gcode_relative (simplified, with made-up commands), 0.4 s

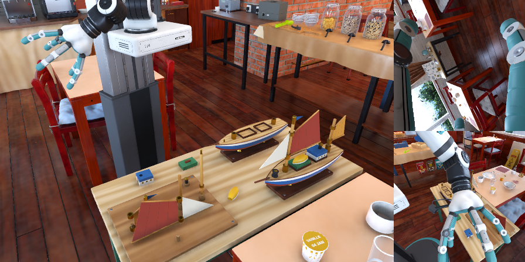R 210 -450 445, -44 -69 -57, 90 -30 -32, 158, tips 0 -90 147, 85 -28 147, 53 73 147, -53 73 147, -85 -28 147. Base. Camera 1147 -763 713, -60 61 -51, 72 70 -2

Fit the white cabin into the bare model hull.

G91 G1 X18.1 Y28.2 Z-47.2 A7.9 B-6.6 C-6.1 S137.2
M100 (thumb) 0.0 13.2 0.2
M100 (index) -12.4 4.2 0.3
M100 (middle) -8.3 -12.3 0.3
M100 (ring) 8.3 -12.3 0.3
M100 (little) 12.4 4.2 0.3
